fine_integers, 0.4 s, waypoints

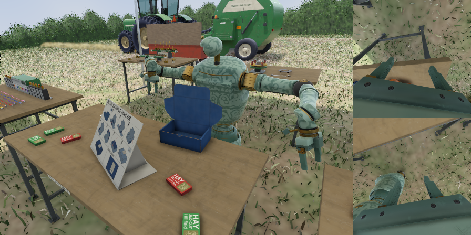R 356 -428 165, 1 -1 -100, 1 -100 1, 60. L 518 666 82, 10 29 -95, -94 34 0, 92. Base. Camera 1386 681 623, -69 -59 -42, -64 77 -4
35567,-42770,16495,31287,99,179,6022,51849,66610,8150,-16475,23534,2676,9170,0,0,0

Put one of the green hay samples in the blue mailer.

35535,-42725,16537,31283,99,171,6022,51815,66655,8107,-16482,23539,2680,9170,4714,5140,-1811
